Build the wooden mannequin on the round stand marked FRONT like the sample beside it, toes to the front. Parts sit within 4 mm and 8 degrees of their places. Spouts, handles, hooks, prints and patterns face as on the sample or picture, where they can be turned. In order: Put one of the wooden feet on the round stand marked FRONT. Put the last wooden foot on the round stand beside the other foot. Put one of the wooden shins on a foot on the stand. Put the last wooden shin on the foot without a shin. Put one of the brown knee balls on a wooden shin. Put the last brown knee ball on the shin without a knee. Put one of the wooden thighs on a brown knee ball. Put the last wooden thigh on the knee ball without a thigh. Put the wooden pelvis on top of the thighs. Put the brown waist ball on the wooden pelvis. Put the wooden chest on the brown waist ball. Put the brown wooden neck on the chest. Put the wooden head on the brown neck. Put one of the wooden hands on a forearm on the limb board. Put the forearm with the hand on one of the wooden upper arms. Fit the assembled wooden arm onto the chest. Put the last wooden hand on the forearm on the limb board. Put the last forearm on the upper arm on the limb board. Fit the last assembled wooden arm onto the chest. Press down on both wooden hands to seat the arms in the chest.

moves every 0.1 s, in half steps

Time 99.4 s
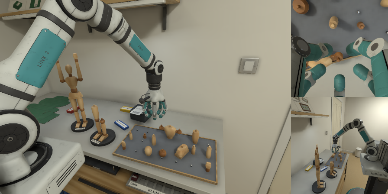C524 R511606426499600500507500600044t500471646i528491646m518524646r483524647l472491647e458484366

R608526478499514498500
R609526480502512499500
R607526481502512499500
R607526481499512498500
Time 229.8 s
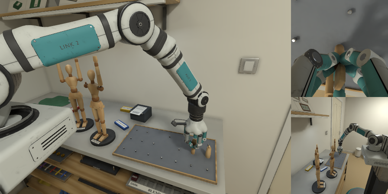C524 R557634399501600499588499547011t500488647i512497646m508511647r491511647l487496646e493498365

Rt500510495i488502493m488488490r511485489l515508491
hold
Rt500508496i491501495m490491493r509489492l511507493
Rt500503499i497501499m497497498r503496498l504502498
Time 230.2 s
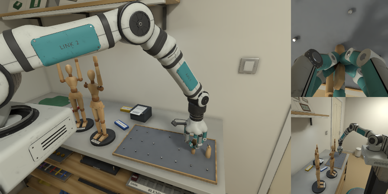C524 R557634398501600499588499547011t500487647i512496646m508511647r491511647l487496647e494498365

Rt500500499i500501500m500501500r499500500l500500499
Ri500500499
Rt500500499i500500499m500500499r500500499l500500499
Rt500499499i501499499m500500499r500500499l499500499
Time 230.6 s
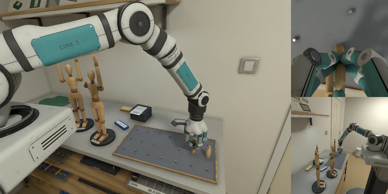C524 R557634398501600499588499547015t500486647i514497646m509513648r490513648l486495647e493498365

Rt500497500i503499500m502502500r499502500l497500500
Rt500492500i507497500m504505499r496505499l493498500
Rt500490500i509496500m505507499r495508499l491497500
Rt500493500i507497501m504505500r496506499l494498500
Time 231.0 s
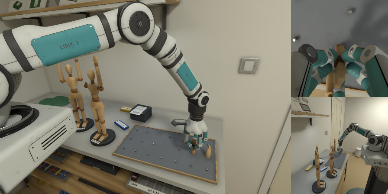C524 R557634398501600499588499547025t500479647i519494646m512516646r488517647l480493646e493498365

Rr498503500
hold
hold
hold
R498508499500484500500
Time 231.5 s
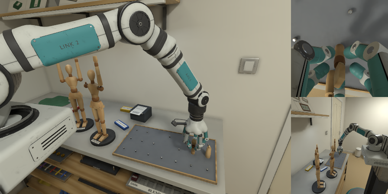C524 R557634398501600499588499548032t500476647i523493647m514519647r486520647l477492647e493498365

R498520501500470500500
R498526501500464500500
R498522501502464501500
R498522499501464502500
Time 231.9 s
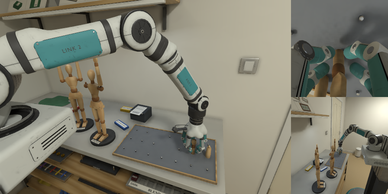C524 R557639399500600500574500567032t500476647i523493647m514519647r486520647l477492647e494503365

R498522499501466502500
R498514499500478500500
hold
hold
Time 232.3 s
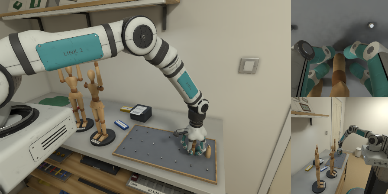C524 R557643398500600500562500578032t500476647i523493647m514519647r486520647l477492647e495506365

hold
Rt500502500i498501500m498498500r501499500l501501500
Rt500505500i495502500m496496500r503496500l505502500
Rt500505500m496495500
Rt500505500i495501500m496495500r503496500l505501500
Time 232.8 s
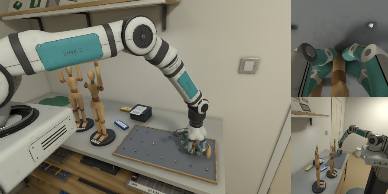C524 R557642398500600500562500578024t500480647i519494647m511516647r488517647l481494647e495506365

Rt500505500i495501500m496495500r503496500l505501500
Rt500505500i495501500m496495500r503496500l505501500
Rt500505500i495502500m496495500r503496500l505502500
Rt500501500i495502500m499498499r504495500l503501500
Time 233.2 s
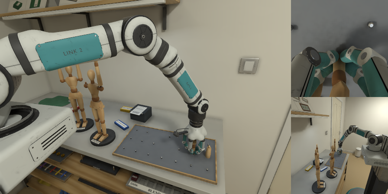C524 R557642398500600500562500578015t500485648i515495647m508512648r490513647l484495648e495506365

Rt500502499i498501499m498496498r501498499l502501499
Rt500507496i492503495m494490494r505493495l509503495
Rt500512493i485505490m489485489r509488490l516505490
Rt500515492i481506488m487482487r511484488l519506488
R498494499t500514492i482506488r511485489
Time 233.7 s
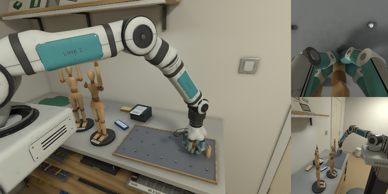C524 R557643398500600500562500578012t500486647i513495647m508511647r491512646l486495647e495506365

R499484498
R503470497
R516452491l518507488
R529440484
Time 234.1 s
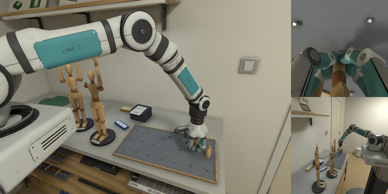C524 R558637398500600500562500578012t500486647i513496646m508511647r491512646l486495647e495502364

R544428477
R549428474
R549434476
R540444480
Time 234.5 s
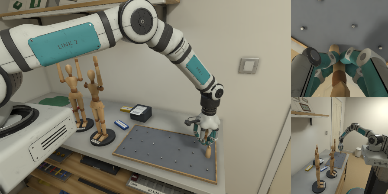C524 R569623393500600500562500578012t500486647i513496646m508511647r491512646l486495646e496497359

R529458486
R518474489
R507488494
hold
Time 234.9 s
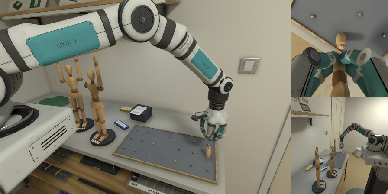C524 R574617391500600500562500578012t500486647i513496646m508511647r491512646l486495646e496496358

hold
hold
hold
R496512501502498499500
R495526505502496501500
